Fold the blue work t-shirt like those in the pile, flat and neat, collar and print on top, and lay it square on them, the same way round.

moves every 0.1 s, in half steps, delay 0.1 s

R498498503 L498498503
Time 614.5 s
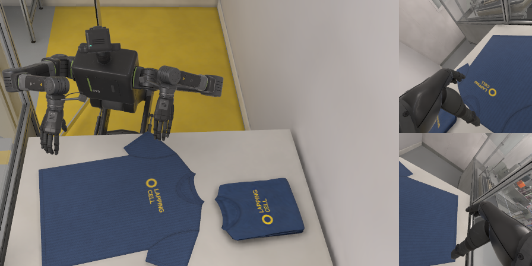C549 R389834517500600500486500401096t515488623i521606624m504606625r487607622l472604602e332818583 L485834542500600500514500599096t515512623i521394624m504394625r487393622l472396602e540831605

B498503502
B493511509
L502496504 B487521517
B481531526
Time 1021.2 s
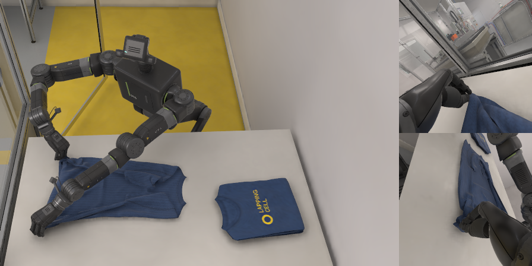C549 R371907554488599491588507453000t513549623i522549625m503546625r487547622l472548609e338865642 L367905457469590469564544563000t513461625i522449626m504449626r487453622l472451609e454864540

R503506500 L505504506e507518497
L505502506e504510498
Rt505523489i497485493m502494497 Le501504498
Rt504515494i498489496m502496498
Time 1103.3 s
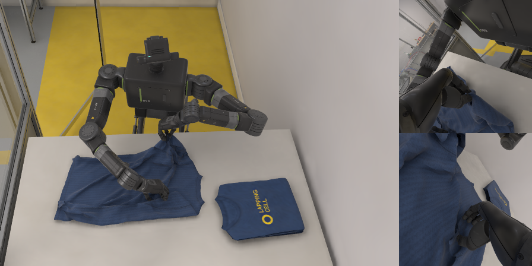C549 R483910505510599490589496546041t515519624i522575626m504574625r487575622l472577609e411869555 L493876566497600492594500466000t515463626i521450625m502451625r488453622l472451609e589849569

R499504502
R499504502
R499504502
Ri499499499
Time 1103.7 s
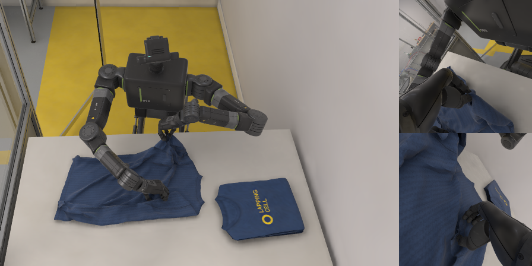C549 R483911504510599489589496546041t515519624i522575626m504574625r487575622l472577609e411869555 L493876566497600492594500466000t515463626i521450625m502451625r488453622l472451609e588849569

L499500502
Rt499501500
hold
hold
Ri500500501m500500501
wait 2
Rt500500501
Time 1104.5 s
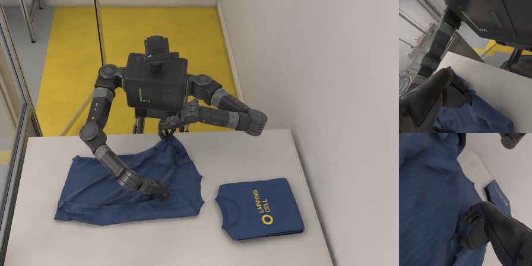C549 R483911504509599489589497546040t515519624i521574626m504574626r487575622l472577609e411869555 L493876566497600492594500466000t515463626i521450625m502451625r488453622l472451609e589849569

R499504502t500502501i500496500m500497500r500496499l500498500
Rt500505500i500494500m500494500r500494499l500496500
Rt500506500i500493500l500496500
Rt500507500i500493500m500494500r500495500l500495500
R498502503i500493500m500494500r500496500l500495500
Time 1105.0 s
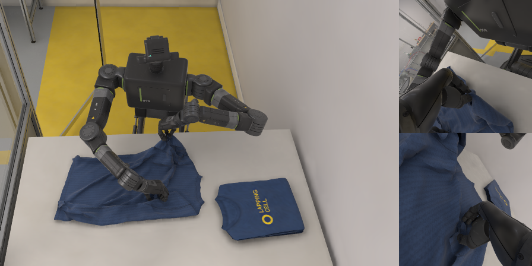C549 R484911504509599489589497546031t514523625i521568626m504569626r487570621l472573609e411869555 L493876566497600492594500466000t515463626i521450625m502451625r488453622l472451609e589849569

Rt501506499i500493499m500494499r500496500l500495500
R496504502t501507499i500492499m500494499r500496500l500495500
Ri500493500m500494500r500496500l500495500
Rr500496500l500494500
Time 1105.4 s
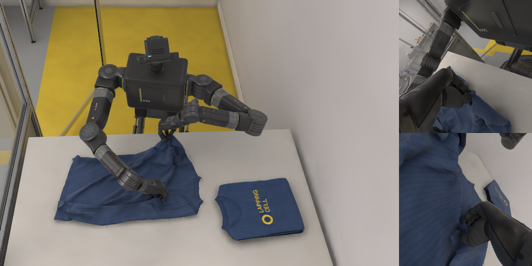C549 R484911504510599489589496546017t514529624i521560626m504562625r487564621l472566609e411870555 L493876566497600492594500466000t515463626i521450625m502451625r488453622l472451609e589849569

Rt501504500i500493500m500495500r500496500l500494500
Rt501504500i500492499m500494500r500496500l500494500
Rt501505500i500492499m500494500r500496500l500494500
Rt500506500i500492498m500494500r500496500l501494500
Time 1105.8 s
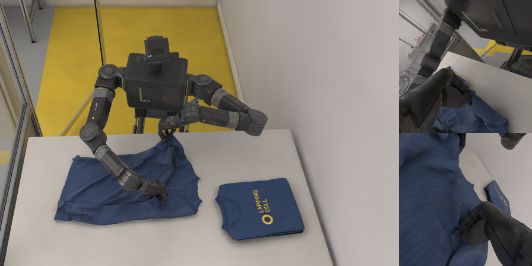C549 R484911504510599489589496546008t515531625i521554626m504556626r487559621l472559609e411870555 L493876566497600492594500466000t515463626i521450625m502451625r488453622l472451609e589849569

Rt500507499m500494499r500496500l501494500
Rt501503499m500493499r500495500l500494500
Rt501511497i499494498m500497498r500493500l500495500
Rt503524492i498488495m501495497r500492500
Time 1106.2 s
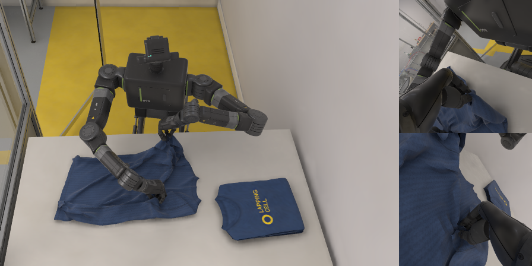C549 R484910504510599489589496546004t515531625i521551626m504551626r487554621l472551610e411870555 L493876566497600492594500466000t515463626i521450625m502451625r488453622l472451609e589849569

Rt504535485i498481492m501492495
Rt505537483i498479490m501491495
hold
Rt505537483m500490495
R498502503
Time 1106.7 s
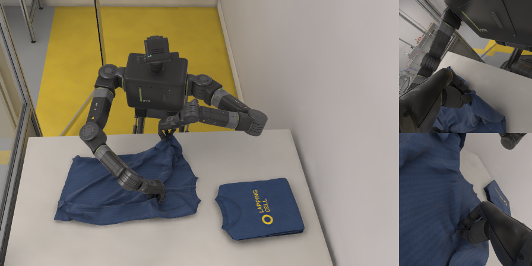C549 R484910504510599489589496546002t515534625i521550626m505551625r487548622l472549610e411869555 L493876566497600492594500466000t515463626i521450625m502451625r488453622l472451609e589849569

hold
R498504503t505537483i497479490m502490495
hold
Rt504537482
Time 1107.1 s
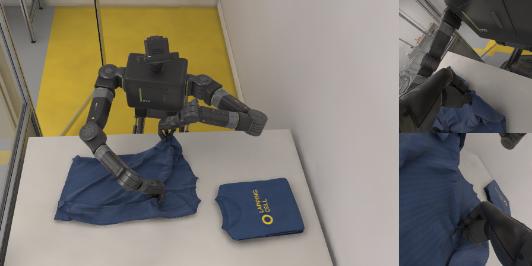C549 R484910504510599489589496546001t515535625i521551626m503550625r487548622l472549610e411869555 L493876566497600492594500466000t515463626i521450625m502451625r488453622l472451609e589849569

hold
Ri497478489
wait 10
R498500503
R498496503
R498492503502502501500
R498486503
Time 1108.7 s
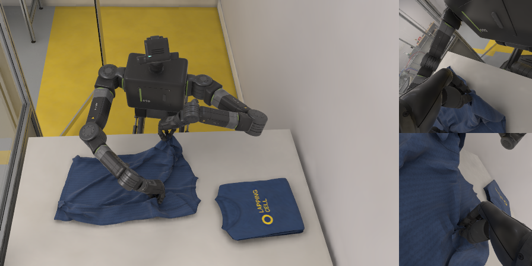C549 R483910504509599489589496546001t515535625i522551626m503550626r487547622l472549610e411869555 L493876566497600492594500466000t515463626i521450625m502451625r488453622l472451609e589849569

R498480506500504500500
R497476508
R499476509500504500500
R499476509500504500500
